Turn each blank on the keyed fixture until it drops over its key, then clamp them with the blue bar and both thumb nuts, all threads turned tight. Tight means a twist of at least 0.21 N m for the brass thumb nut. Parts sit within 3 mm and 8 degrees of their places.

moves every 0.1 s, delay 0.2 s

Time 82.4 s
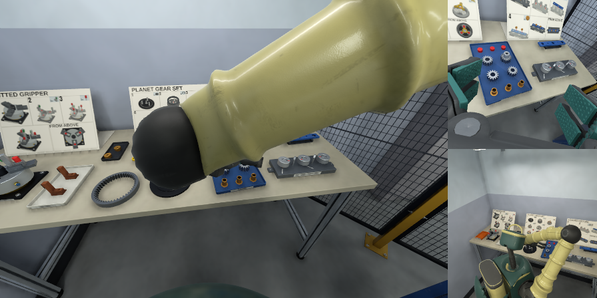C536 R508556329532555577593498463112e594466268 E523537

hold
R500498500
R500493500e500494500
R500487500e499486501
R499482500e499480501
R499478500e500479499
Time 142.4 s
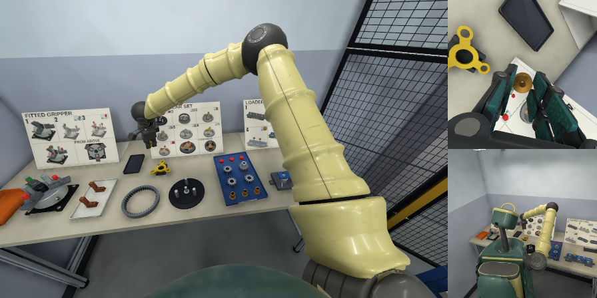C540 R410622414470587538448451570027e531514369 E476540

R544492519523489495500
R547493520525490494500
R552493518524490490500e533494497
R557493514523490485500e528488491
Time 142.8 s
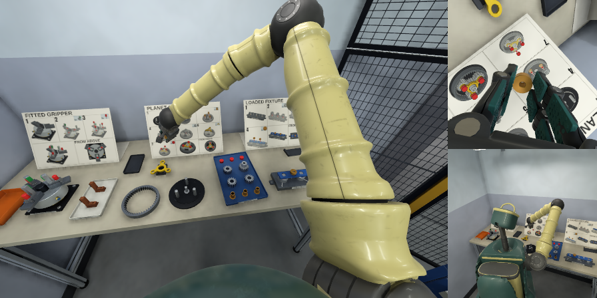C540 R433618424462570561433434534027e550505366 E476540

R560495507519490480500
R561497501514491477500
R561498498511492476500
R563500497509492475500
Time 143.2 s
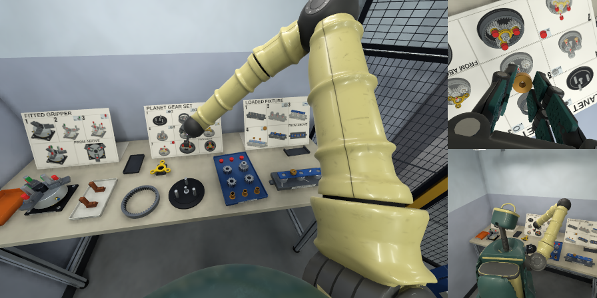C540 R455616429464557574418443504027e560500362 E476540

R563500497507492474500
R563499497506493474500e494471474
R563499498506493473500e492473475
R563499498505492473500
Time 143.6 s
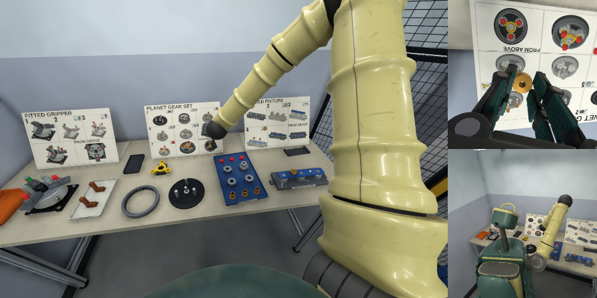C540 R486616427476557578403482484027e563485348 E476540

R564499497504492473500
R563499497503492473500
R563499496501491473500
R562500495499491473500e483485482
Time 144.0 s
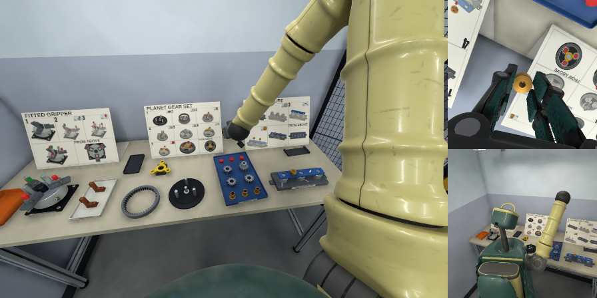C540 R511616426487558580405517472027e562477341 E476540

R561502490494491474500
R560504483489490475500
R557505475483488476500
R554507471479486479500
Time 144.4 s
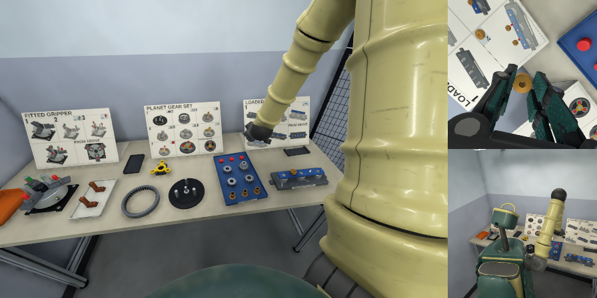C540 R542617422500565576428552455027e555469331 E476540

R554508470477485482500
R555509470477484485500
R554508470477482488500
R553508469476480490500
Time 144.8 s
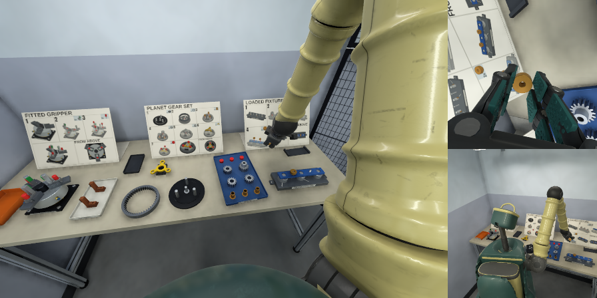C540 R567621409507584553457551425027e557465325 E476540

R553508469477479494500e548503495
R554508469477479497500e558508493
R551510471479479500500e565513492
R548512473481480503500e565518492
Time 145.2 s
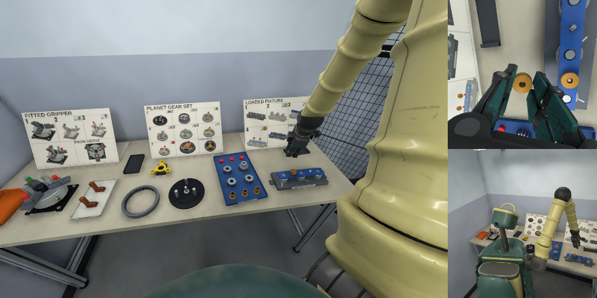C540 R591625394506597524489524404027e580467321 E476540

R533510481487486503500
R514506492494494501500
R502504500498498499500
R497506500
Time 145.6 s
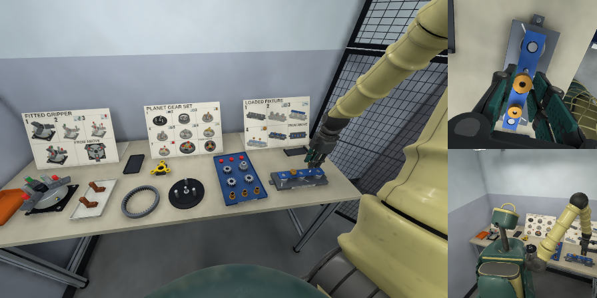C540 R607630384499600501513501401027e599472318 E476540

R497504499
hold
R501500501
hold
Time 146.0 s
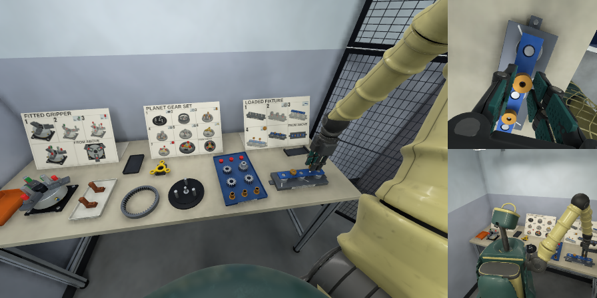C540 R608633384500600500514500401027e599473320 E476540

hold
R497498500500500500500
hold
R498499500
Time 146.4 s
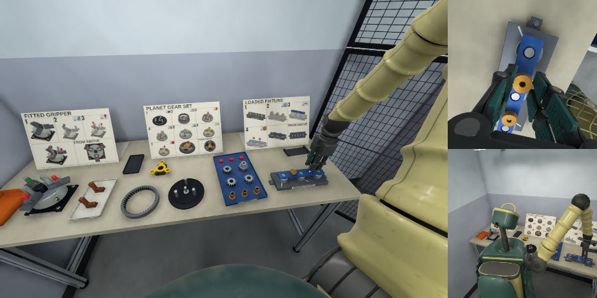C540 R608633384500600500514500401027e599474320 E476540

R499501501
R500502500
R500502499
R499502499
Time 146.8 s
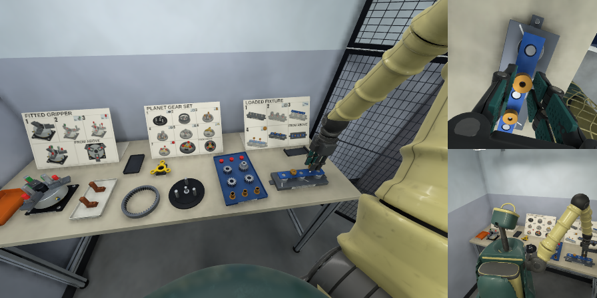C540 R608633385500600500514500401027e600474321 E476540

R499503499
R500504500
R500505500
R499505500
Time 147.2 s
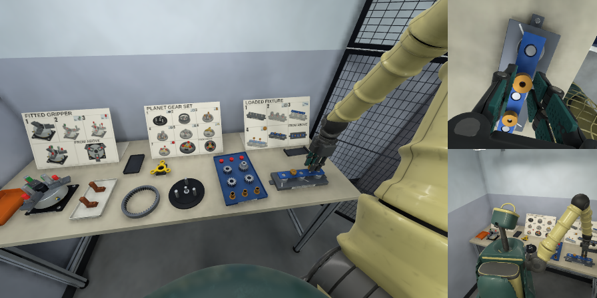C540 R608635385500600500514500401027e600475323 E476540

R499504500500507500500
R499502500500527500500
R498501500500546500500
R498501501500553499500
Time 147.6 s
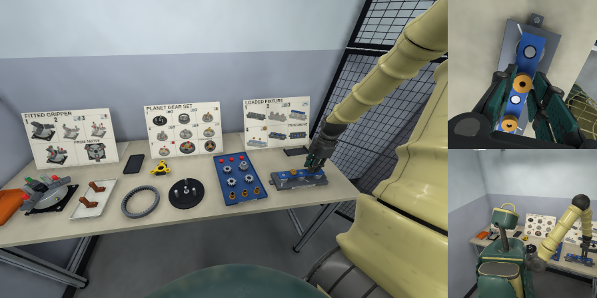C540 R608637385500600500504500400027e597476326 E476540

R499501500499554499500
R499501500499555499500
R499501500500548499500e465502517
R499501501500527499500
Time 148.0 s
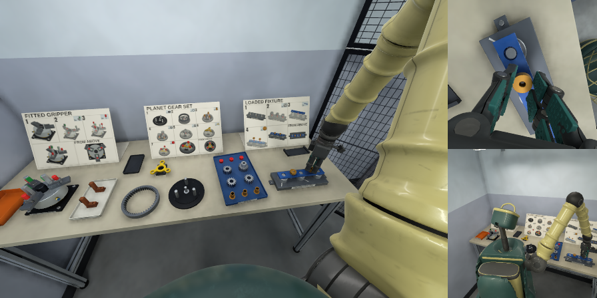C540 R608637385500600500439500421027e587475330 E476540

hold
R499501500500501500500
hold
R499501501500500500510
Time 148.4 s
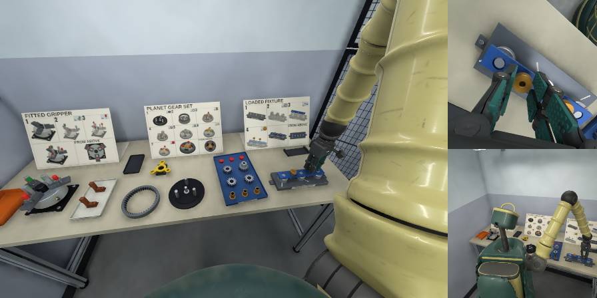C540 R608637385500600500411500455027e577475334 E476540

R499501500500500500506
hold
hold
R499499503
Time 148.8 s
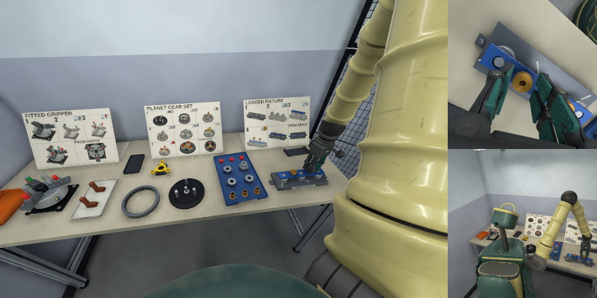C540 R608637385500600500411500455037e577475335 E476540

R494502513
R490504518
R491503510
R494500497
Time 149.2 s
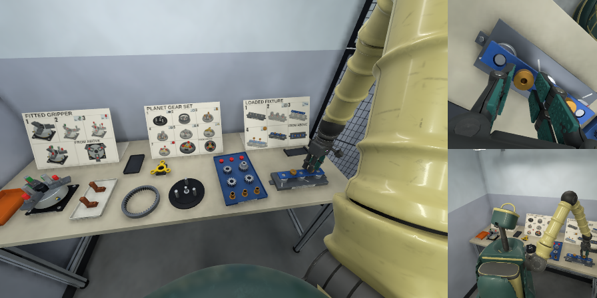C540 R607637387500600500411500455033e576476336 E476540

R501499484
R506499475
R508499472
R509499476
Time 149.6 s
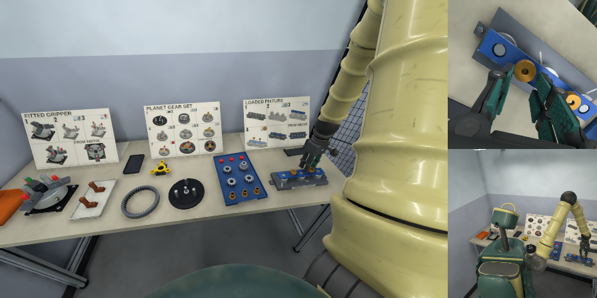C540 R605638388501600500411501454035e575476336 E476540

R507499486
R504500499
R499500512
R493500522
